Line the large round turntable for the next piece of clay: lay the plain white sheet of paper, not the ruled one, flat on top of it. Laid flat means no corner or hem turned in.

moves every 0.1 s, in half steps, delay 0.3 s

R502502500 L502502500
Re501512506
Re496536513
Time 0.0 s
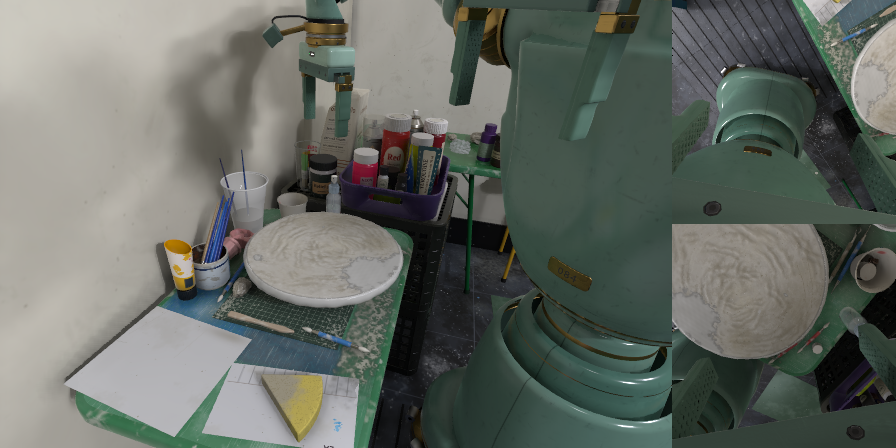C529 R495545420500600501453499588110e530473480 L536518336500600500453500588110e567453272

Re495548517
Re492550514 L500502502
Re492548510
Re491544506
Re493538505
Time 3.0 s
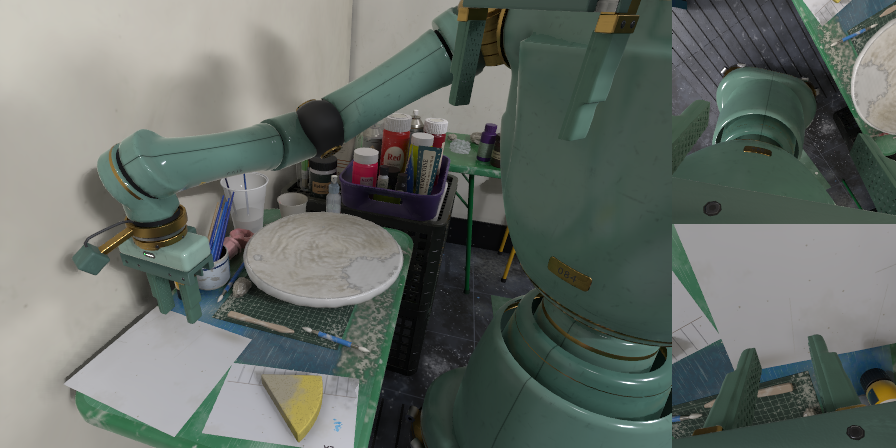C529 R445597355502600500407502538038e493544409 L536518336500600500453500588110e567453272

R498502502500500502500
hold
R491516495
R479534487
R476548482
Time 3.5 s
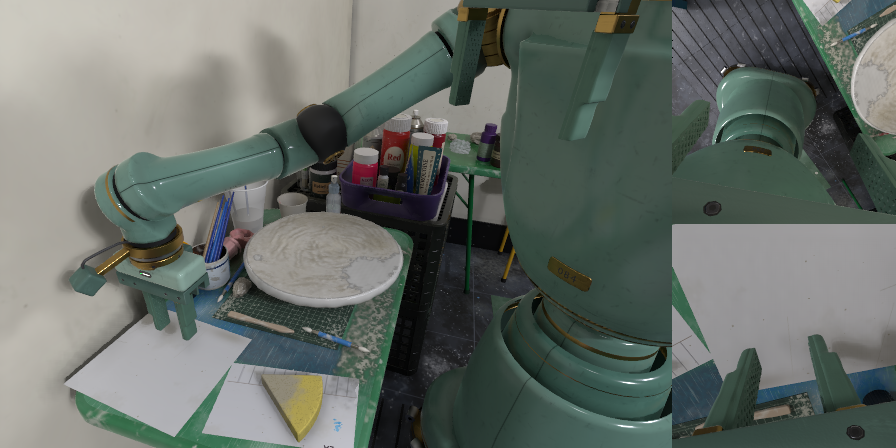C529 R443601354500600500407500538038e494545405 L536518336500600500453500588110e567453272

R479554483
R486546492
R491534497
R496522499
hold
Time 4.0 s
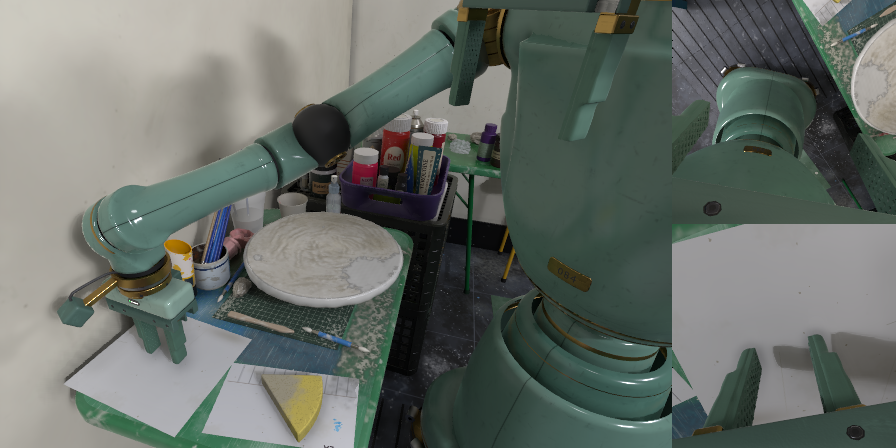C529 R439611351501600500407501538038e494542395 L536518336500600500453500588110e566453272

hold
hold
R500512502500500500462
R500510502
hold
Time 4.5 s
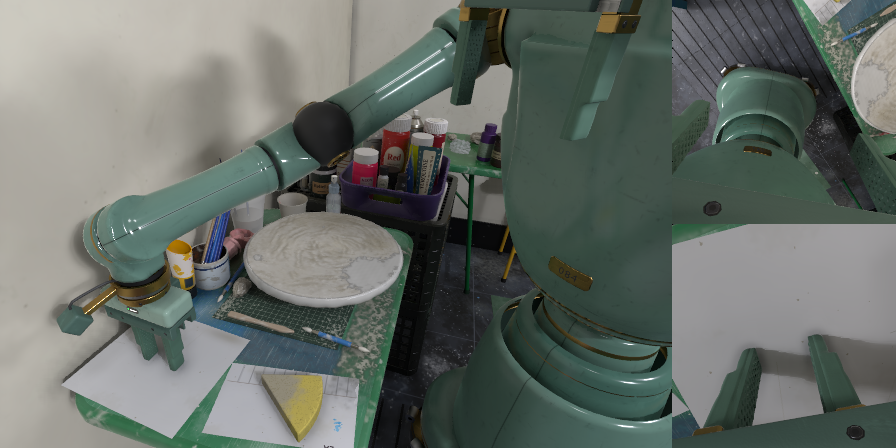C529 R438612350499600500408499538038e495541391 L537518336500600500453500588110e566453272

hold
hold
L500502500
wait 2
R502484502
R502458502
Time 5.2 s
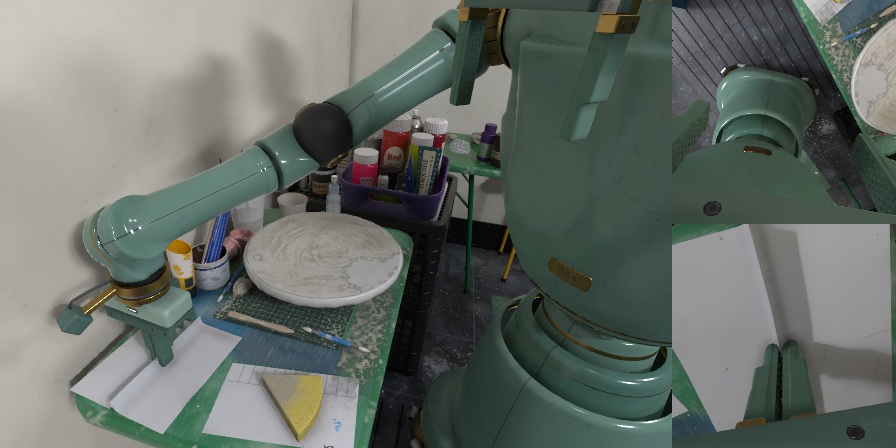C529 R437612350499600500408499538002e494541392 L536518336500600500453500588110e567453272

R500428502
R503414504
R505406507
R510406510
R514406512
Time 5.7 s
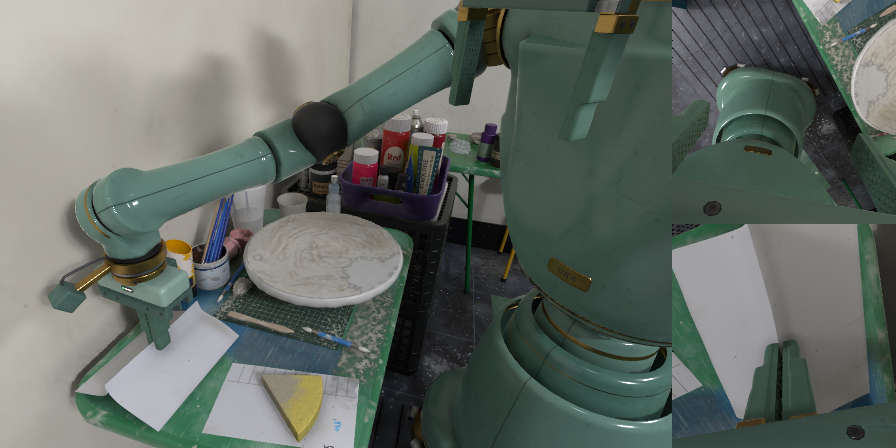C529 R438602351499600500407499538002e493542397 L536518336500600500453500588110e567453272

R517406515e479466530
R517414517e479462530
R517426517e481464528
R512456512e487478517
hold
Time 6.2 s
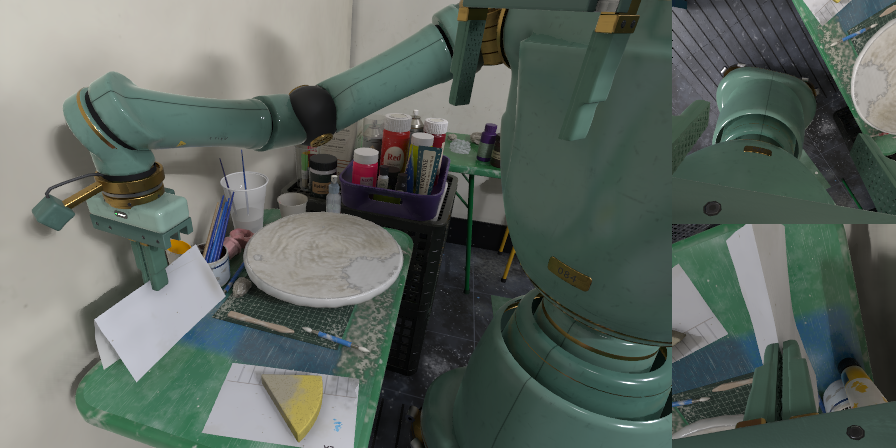C529 R441577353498600500407499538002e490538406 L536518336500600500453500588110e567453272

hold
R500502500500500498500
hold
hold
hold
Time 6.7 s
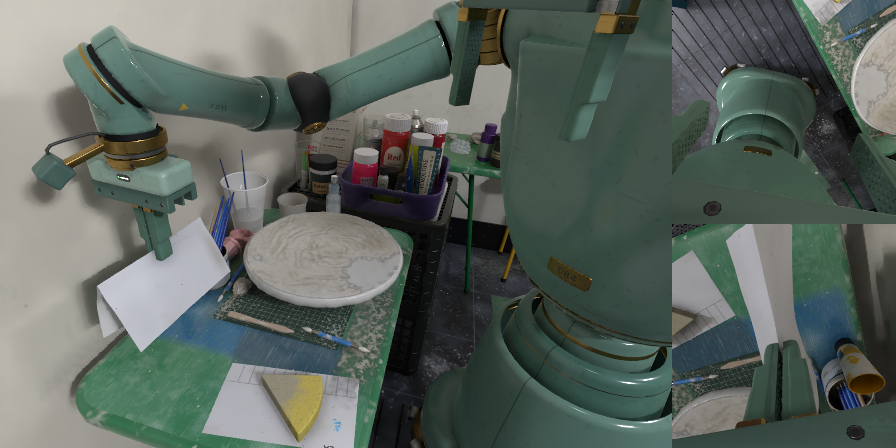C529 R443569355500600500407500538002e487534410 L536518336500600500453500588110e567453272

hold
hold
R502502500
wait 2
R500502500
hold
R516502511
R548502530
R573502546
R585504554
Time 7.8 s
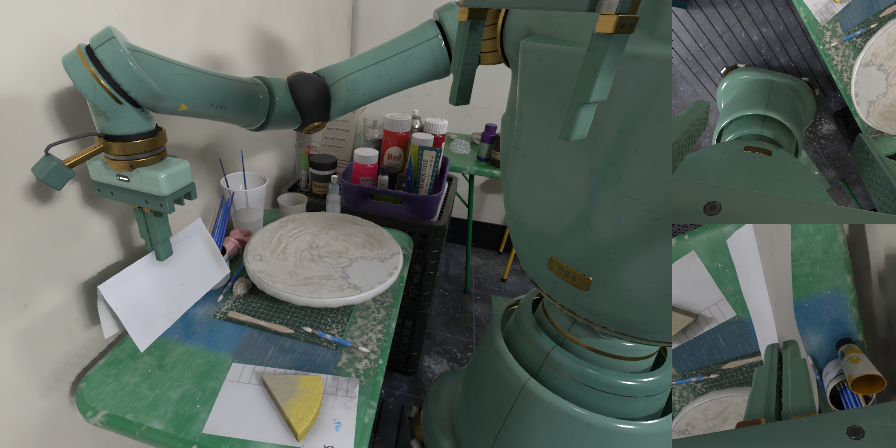C529 R444569355500600500407500538002e487534410 L536518336500600500453500588110e567453272

R585504554500502498500
R582504552
R580504551e516492570
R577504547e517494562
R573506546e519490560
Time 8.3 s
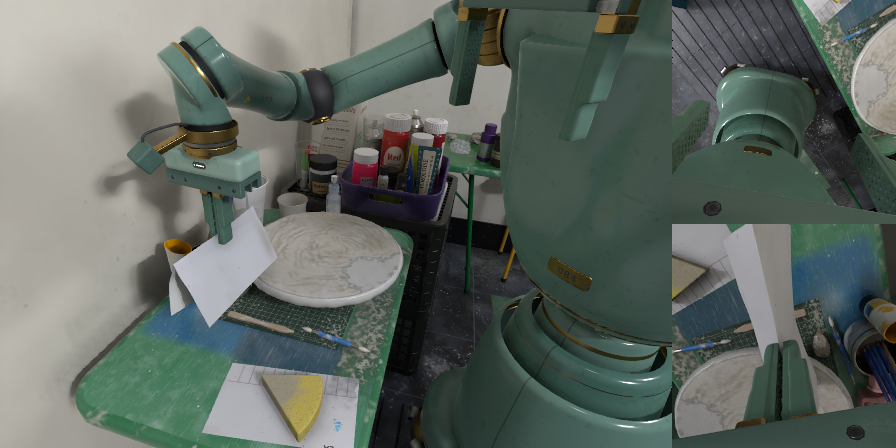C529 R463569367498600499408499538002e490535429 L536518336500600500453500588110e567453272

R569506547e520486557
R563508548
R555514549
R546520553
R538526554
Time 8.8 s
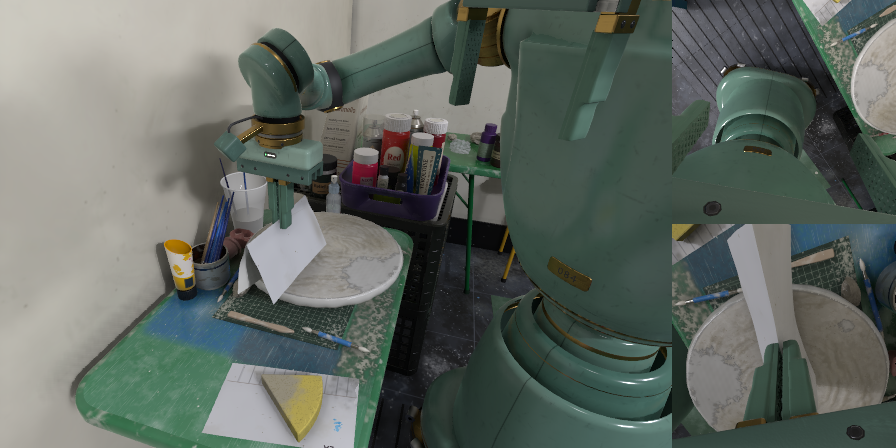C529 R482570379499600500408499538002e495534446 L536518336500600500453500588110e567453272

R529530552
R523532549
R518534544
R515538538
R511540530
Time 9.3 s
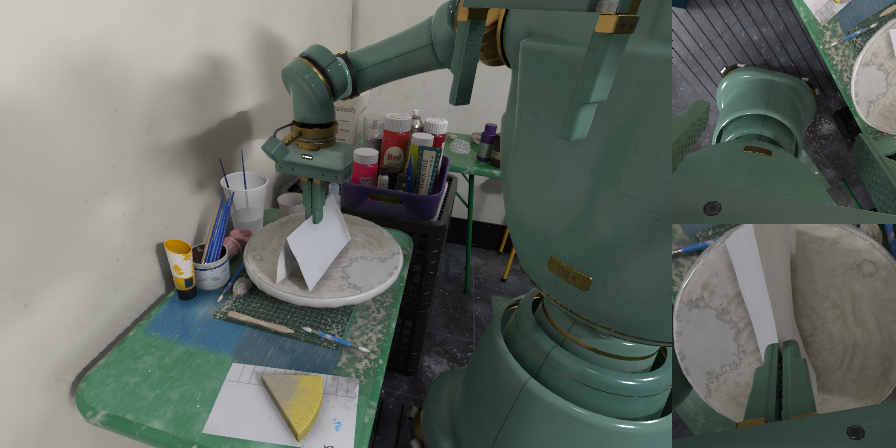C529 R492576392500600500408500538002e504531461 L536518336500600500453500588110e567453272

R510542523e522500521
R507542515
R504542509
R503538506
R503534504
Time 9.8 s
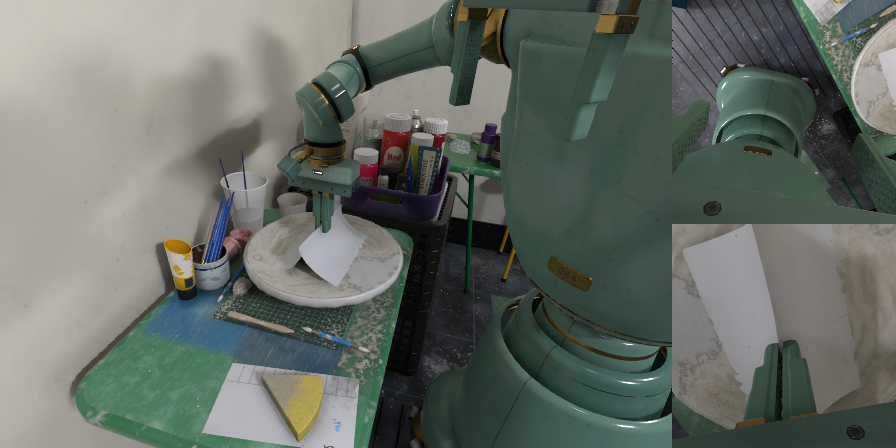C529 R496586400500600500408500538002e512529470 L536518336500600500453500588110e567453272

R502526502
hold
hold
R500502500
hold
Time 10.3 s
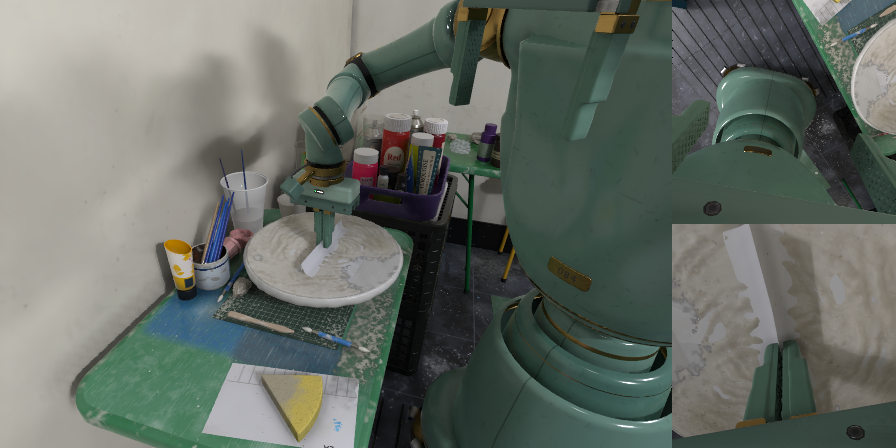C529 R496594401500600500408500538002e514532471 L536518336500600500453500588110e567453272

R500496500500500500540
R500486500500500500540
R500476500500500500540
R500468500500500500540
R500470500500508500540
R502482500500524500513
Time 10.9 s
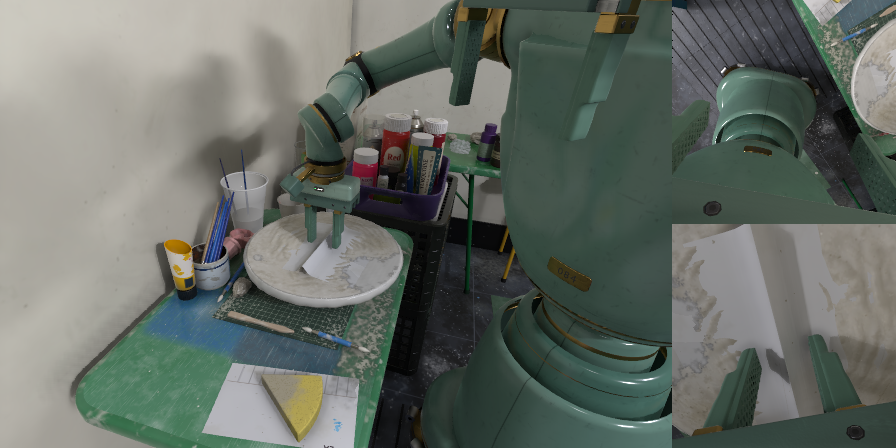C529 R496592401500600500408500538043e514532471 L536518336500600500453500588110e567453272

R500492502500550500500
R502498502500580500500
R502502500500602500500
R500502500500610500500
R500502500500608498500
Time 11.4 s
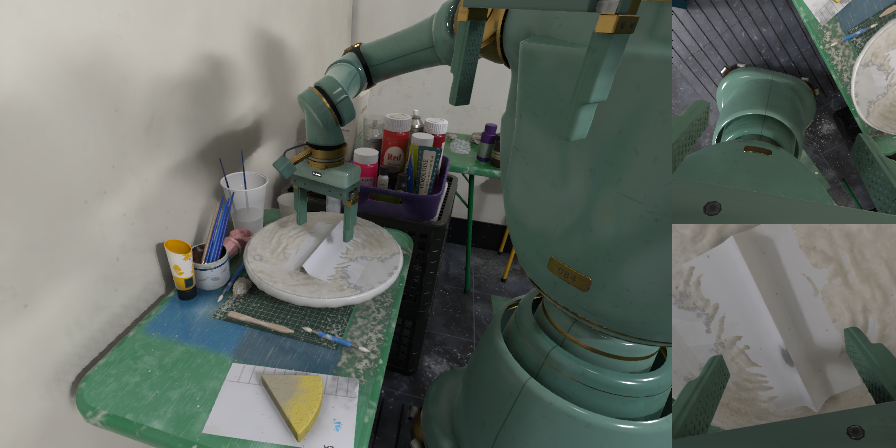C529 R496586401500600500420500561090e513528471 L536518336500600500453500588110e567453272

R500502500500610498500
R500506500500596500500
R500514502500566500500
R502520502500542500500e506510499
R502526500500530500500
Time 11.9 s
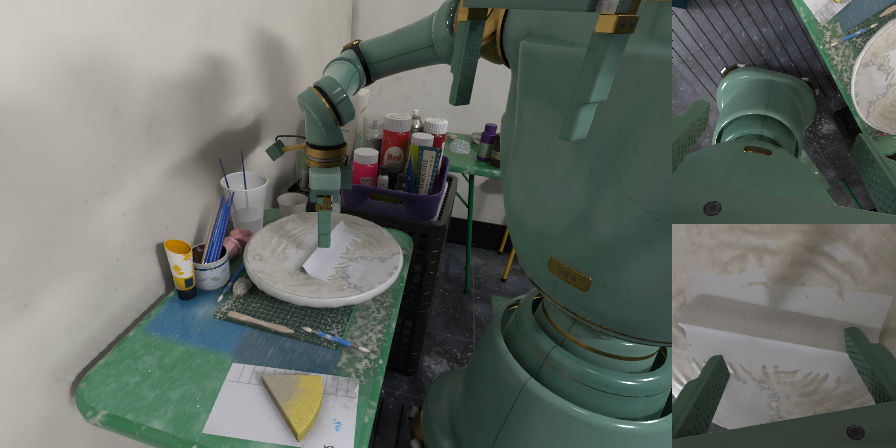C529 R496586401500600500507500600090e512527471 L536518336500600500453500588110e567453272

R502526500500518500500
R502524500500508500500
R500522502
R500522500
R502516500
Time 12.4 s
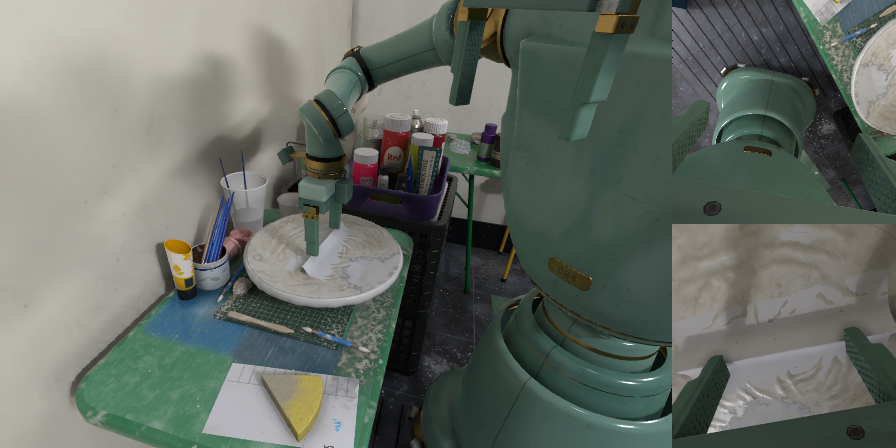C529 R496592401500600500538500593090e513530471 L536518336500600500453500588110e567453272

hold
hold
R500502500
hold
R500490500
R500466500
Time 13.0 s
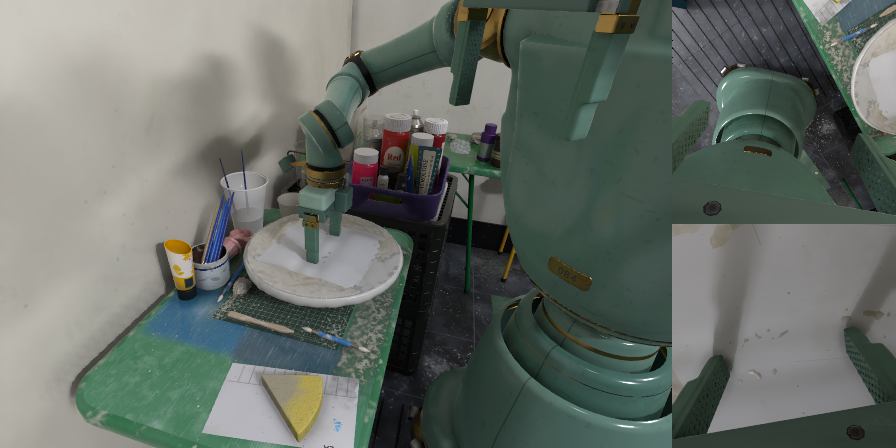C529 R496595401500600500538500592090e514531471 L536518336500600500453500588110e567453272

R497440496
R493422493
R486416488
R481416483
R480426481
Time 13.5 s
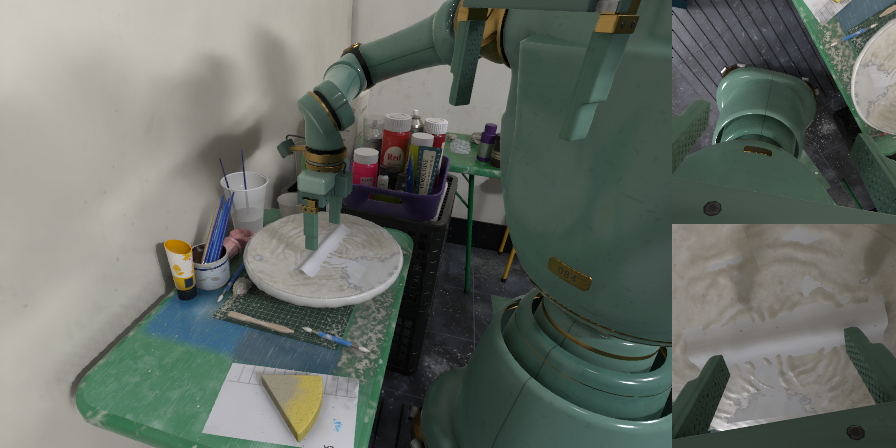C529 R496586401500600500538500592090e512528471 L536518336500600500453500588110e567453272

R481442483
R486462488
R493484493
hold
hold
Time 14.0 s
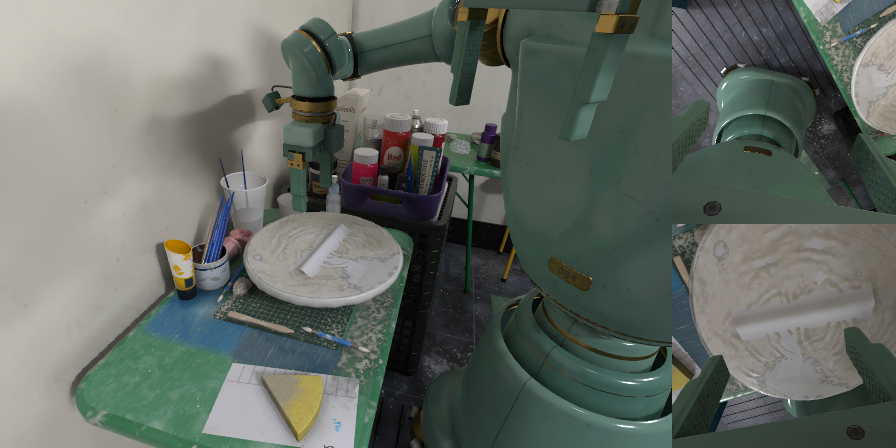C529 R491567397500600500538500592090e506523467 L536518336500600500453500588110e567453272

hold
hold
hold
hold
hold
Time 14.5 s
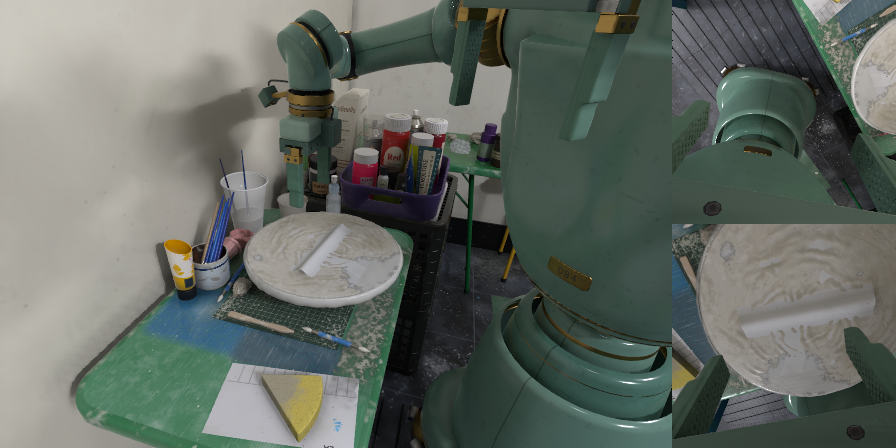C529 R490565396500600500538500592090e504523466 L536518336500600500453500588110e567453272

hold
hold
hold
hold
hold
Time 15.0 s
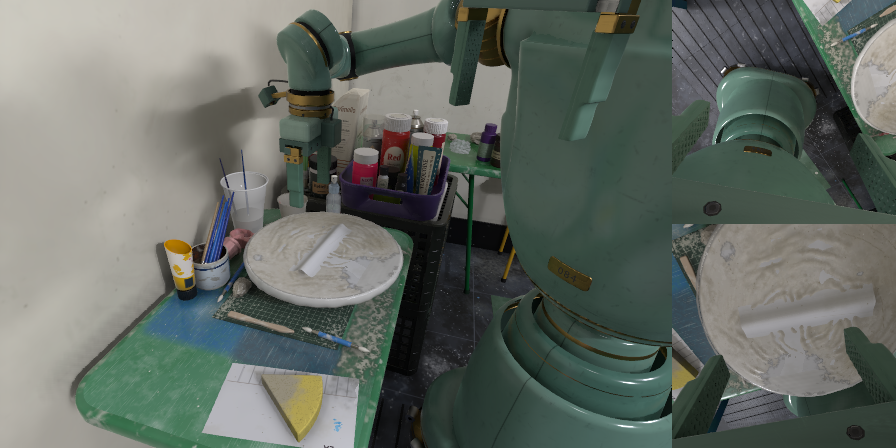C529 R490565396500600500538500592090e504523466 L536518336500600500453500588110e567453272

done
